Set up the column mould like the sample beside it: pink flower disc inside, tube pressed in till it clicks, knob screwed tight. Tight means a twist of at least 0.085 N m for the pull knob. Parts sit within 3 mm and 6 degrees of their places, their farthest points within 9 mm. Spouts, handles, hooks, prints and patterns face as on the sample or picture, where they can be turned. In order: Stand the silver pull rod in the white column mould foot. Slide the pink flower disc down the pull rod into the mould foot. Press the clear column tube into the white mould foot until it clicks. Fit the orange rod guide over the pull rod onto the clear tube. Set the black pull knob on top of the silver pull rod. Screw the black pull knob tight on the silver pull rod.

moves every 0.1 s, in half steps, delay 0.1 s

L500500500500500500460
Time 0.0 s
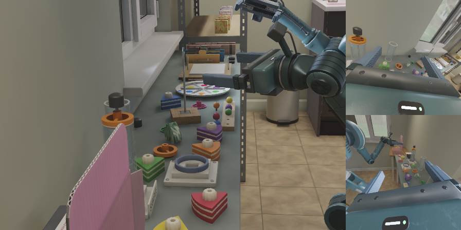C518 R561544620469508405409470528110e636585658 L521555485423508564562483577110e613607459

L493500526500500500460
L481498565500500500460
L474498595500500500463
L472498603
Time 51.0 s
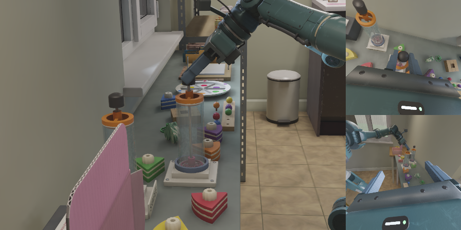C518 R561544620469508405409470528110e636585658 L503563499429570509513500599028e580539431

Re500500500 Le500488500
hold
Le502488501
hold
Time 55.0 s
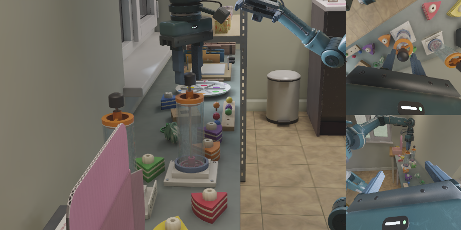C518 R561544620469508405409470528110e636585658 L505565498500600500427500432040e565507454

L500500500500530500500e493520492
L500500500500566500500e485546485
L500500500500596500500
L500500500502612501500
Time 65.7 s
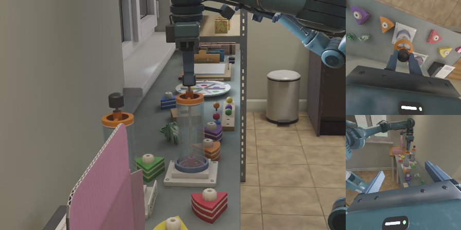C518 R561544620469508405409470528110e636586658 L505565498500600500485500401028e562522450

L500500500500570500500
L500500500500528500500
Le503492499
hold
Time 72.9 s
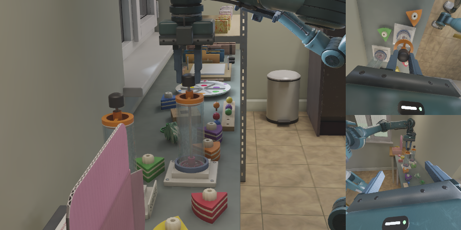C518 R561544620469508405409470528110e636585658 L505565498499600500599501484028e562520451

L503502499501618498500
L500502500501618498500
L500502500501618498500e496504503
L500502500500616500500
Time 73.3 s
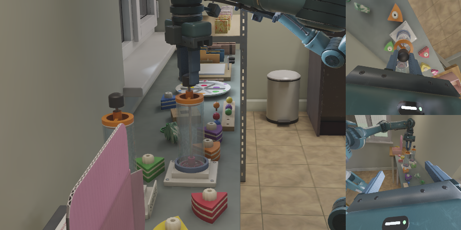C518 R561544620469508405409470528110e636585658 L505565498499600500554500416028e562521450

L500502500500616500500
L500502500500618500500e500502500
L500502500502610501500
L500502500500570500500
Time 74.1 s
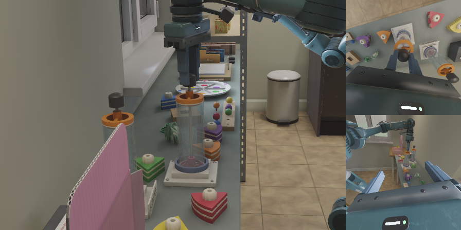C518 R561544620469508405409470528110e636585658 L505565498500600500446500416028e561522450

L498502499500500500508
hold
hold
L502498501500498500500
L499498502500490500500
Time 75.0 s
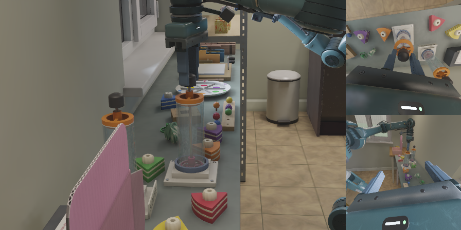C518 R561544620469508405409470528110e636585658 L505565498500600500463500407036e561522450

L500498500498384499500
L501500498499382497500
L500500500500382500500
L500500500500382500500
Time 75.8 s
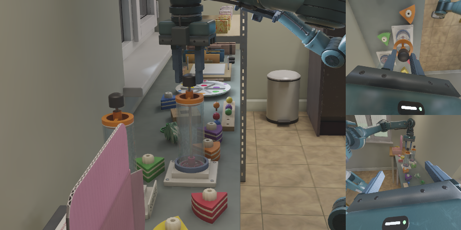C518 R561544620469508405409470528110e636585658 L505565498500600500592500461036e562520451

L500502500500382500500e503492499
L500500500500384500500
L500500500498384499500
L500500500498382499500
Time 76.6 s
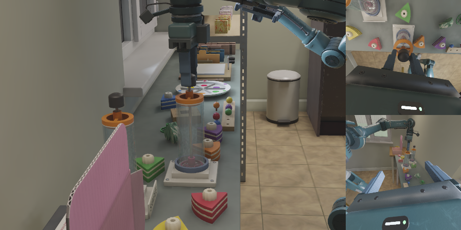C518 R561544620469508405409470528110e636585658 L505565498500600500520500598036e563517451

L500500500500382500500
L500500500500384500500e502490501
L500500500498384499500
L500500500498382499500
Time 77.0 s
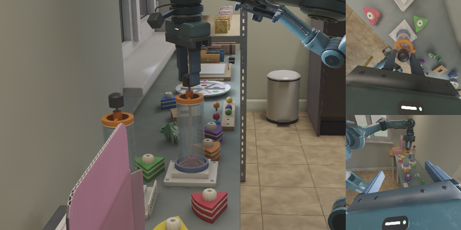C518 R561544620469508405409470528110e636585658 L505565498500600500441500581036e563516451

L500500500498382499500
L500500500498382499500e503488504
L500500500498384499500
L500500500498384499500
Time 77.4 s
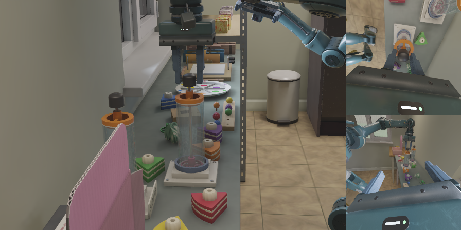C518 R561544620469508405409470528110e636585658 L505565498500600500401500510036e563515452

L500500500500390500500
L500500500500428500500
hold
hold
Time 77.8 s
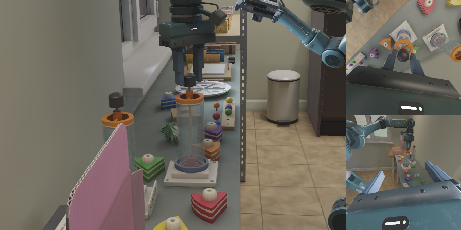C518 R561544620469508405409470528110e636585658 L505565498500600500418500442036e564513452

L500500500500500500500
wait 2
L500500500500510500488
L500500500500524500500
L500500500500558500500e499498502
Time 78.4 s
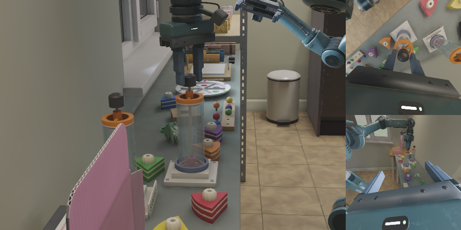C518 R561544620469508405409470528110e636585658 L505565498500600500418500443032e564514452

L500500500500594500500
L500500500502614501500
L500500500502616501494
L500500500502616501500e498506499
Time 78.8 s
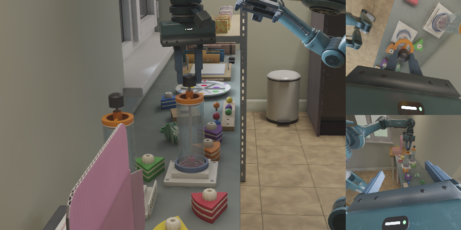C518 R561544620469508405409470528110e636585658 L505565498500600500400500497028e563514452

L500500500502616501500
L500500500502618501500
L500500500502618501500
L502500501502618501500e502504496
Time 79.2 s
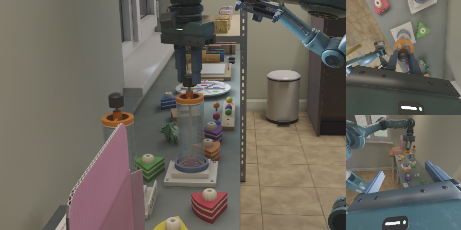C518 R561544620469508405409470528110e636585658 L505565498500600499430500572028e563516451

L502500501502618501500
L502500501503618499500
L500500500503616499500
L500500500503616499500e498504499
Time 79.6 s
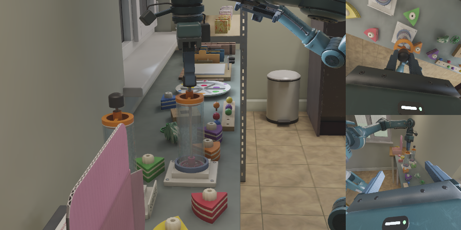C518 R561544620469508405409470528110e636585658 L505565498500600499506501600028e563517451

L499500502503618499500
L501500503503618499500
L500500500503616499500
L500500500503616499500e501504498
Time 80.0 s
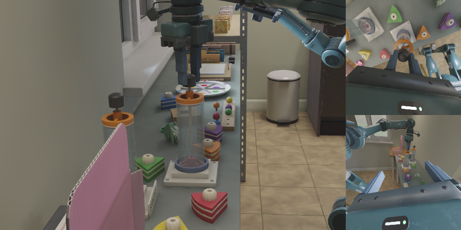C518 R561544620469508405409470528110e636585658 L505565498500600499578501562028e562519451

L500500500503618499500
L502500501503618499500
L502500501501618498500
L502500501501616498500e496502503
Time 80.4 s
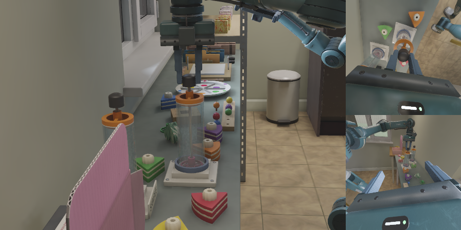C518 R560544620469508405409470528110e636585658 L505565498499600500599501484028e562520450

L500500500501616498500
L500500500501618498500
L500500500501618498500e495502504
L500500500500618500500
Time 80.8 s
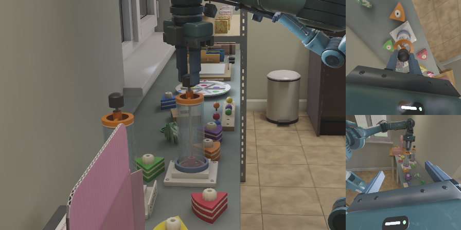C518 R561544620469508405409470528110e636585658 L505565498499600500555501416028e562521450

L500500500500616500500
L502500501500616500500
L500500500500610500500e499500502
L500500500500572500500
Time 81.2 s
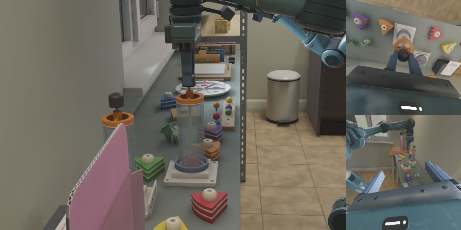C518 R561544620469508405409470528110e636585658 L505566498500600500475500403028e561522450

L500500500
hold
hold
L500500500500500500510
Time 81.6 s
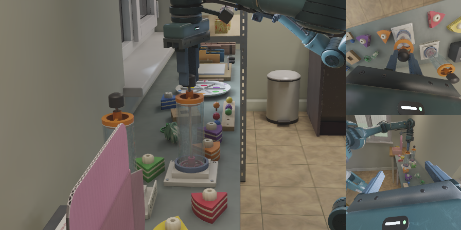C518 R561544620469508405409470528110e636585658 L505566498500600500446500416028e561522450

L500500500500500500508
hold
hold
L500500500500496500500
L501500498500488500500
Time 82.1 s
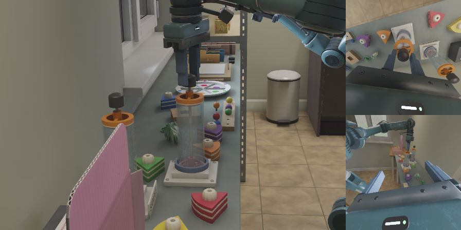C518 R561544620469508405409470528110e636585658 L505566498500600500446500416036e561522450

L501500498498460499500
L500500500498422499500
L499500502498394499500
L500500500500384500500e503492499
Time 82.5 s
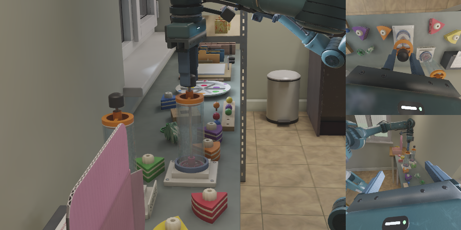C518 R561544620469508405409470528110e636585658 L505566498500600500472500404036e561522451

L500500500500384500500
L500498500500384500500
L500500500498382499500
L500500500498382499500e502492501
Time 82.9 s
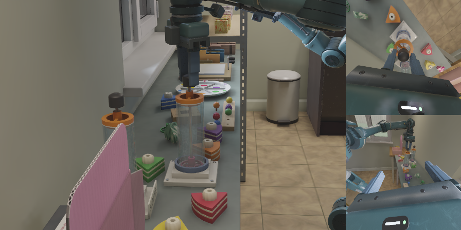C518 R561544620469508405409470528110e636585658 L505565498500600500552500414036e562521450

L500500500498384499500
L500500500500384500500
L500500500500382500500
L500500500500382500500e502492501
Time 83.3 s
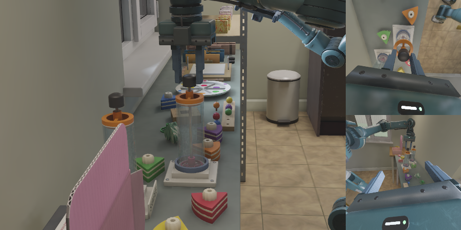C518 R561544620469508405409470528110e636585658 L505565498500600500598500481036e562520451

L500500500498384499500
L500500500498384499500
L501500498498382499500
L501500498500382500500e503492499
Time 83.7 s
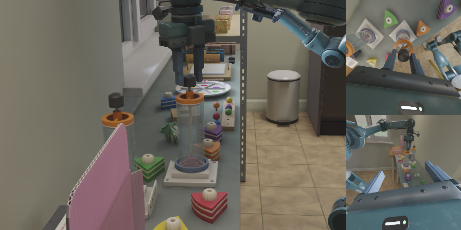C518 R561544620469508405409470528110e636585658 L505566498500600500580500560036e562519451

L500500500500382500500
L500500500498384499500
L500500500498384499500
L500500500498384499500e504490502
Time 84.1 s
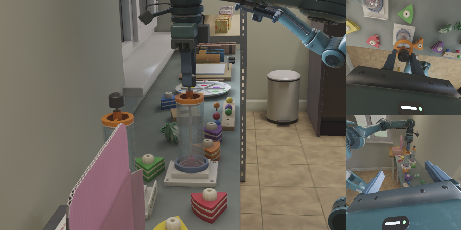C518 R561544620469508405409470528110e636585658 L505566498500600500509500600036e563518451

L500500500498382499500
L500500500498382499500
L500500500498382499500
L500500500500384500500e504488500
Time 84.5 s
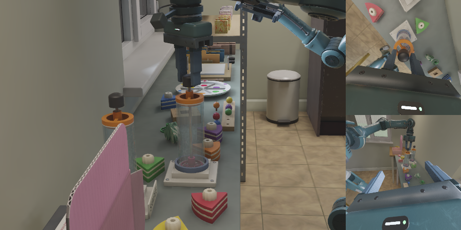C518 R561544620469508405409470528110e636585658 L505566498500600500432500574036e563516451

L499500502500384500500
L500500500498382499500
L500500500498382499500
L500498500498384499500
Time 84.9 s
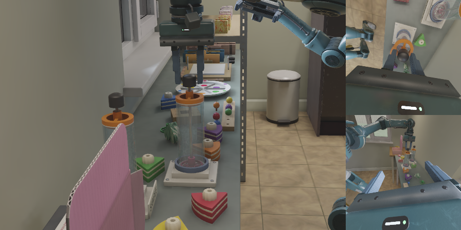C518 R561544620469508405409470528110e636585658 L505566498500600500401500510036e563514452

L502500501498408499500
L500500500500452500500
L500500500500486500500
hold
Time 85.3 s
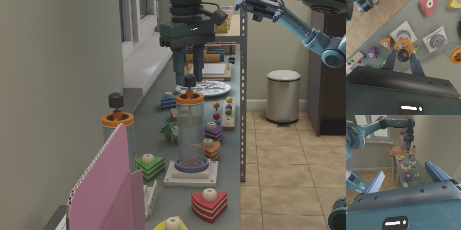C518 R561544620469508405409470528110e636585658 L505565498500600500419500441036e564514452

hold
L500502500500510500488
L500502500500524500500
L500502500500560500500e500500500
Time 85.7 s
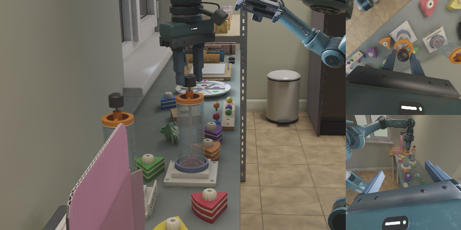C518 R561544620469508405409470528110e636585658 L505565498500600500418500442033e563514452

L500502500502594501500
L500502500502612501500
L500502500502616501493
L500502500500618500504e501504498
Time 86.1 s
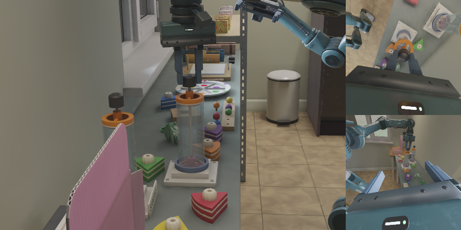C518 R561544620469508405409470528110e636585658 L505566498500600500400500496028e563515451

L500502500502618501500
L498502499502616501500
L498502499502616501500
L499502502502618501500e498504499
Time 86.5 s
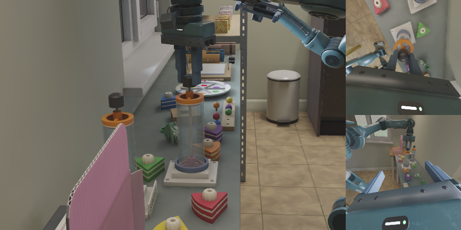C518 R561544620469508405409470528110e636585658 L505566498500600500430500571028e563516451

L499502502502618501500
L499502502502618501500
L500502500503618499500
L500502500503616499500e502506496
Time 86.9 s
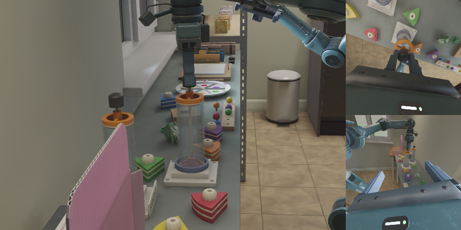C518 R561544620469508405409470528110e636585658 L505566498500600499496501600028e562518451

L500502500503616499500
L501502503503618499500
L501502503503618499500
L502502501503616499500e497502501
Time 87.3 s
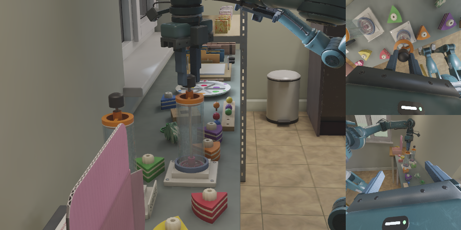C518 R561544620469508405409470528110e636585658 L505566498499600499578501563028e562519451

L502502501503616499500
L502502501501618498500
L500502500501618498500
L500502500501618498500e497504501
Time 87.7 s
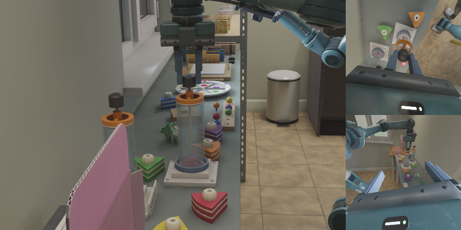C518 R561544620469508405409470528110e636585658 L505566498499600500600501495028e562520450

L501502498501618498500
L500502500501616498500
L500502500501616498500
L500502500501618498500e499500502
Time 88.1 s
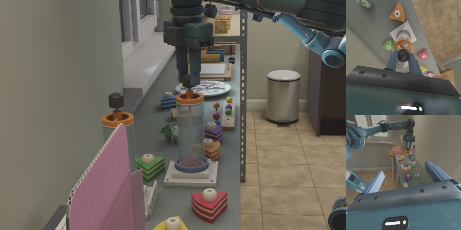C518 R561544620469508405409470528110e637585658 L505566498499600500555500416028e562521450

L501502498500618500500
L500502500500616500500
L500502500500610500500
L500502500500572500500
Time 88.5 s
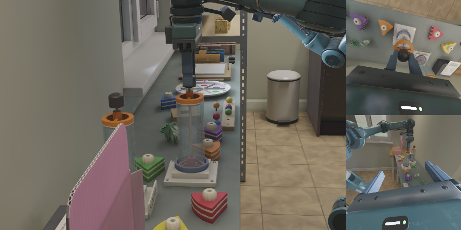C518 R561544620469508405409470528110e637585658 L505566498500600500475500403028e561522450

hold
L500500500500498500500
hold
hold
